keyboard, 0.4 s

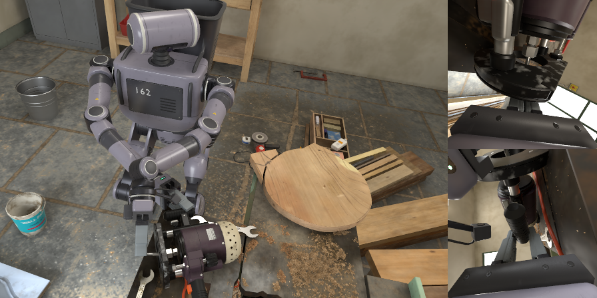R -28 770 609, 73 -1 -68, 0 100 -1, 29. L -131 759 464, 9 54 -84, 17 -84 -52, 6. Camera 830, 7 65 75, 99 -10 0

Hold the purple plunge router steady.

R> x29 L> f3 s2 k1 q2 l2 x6
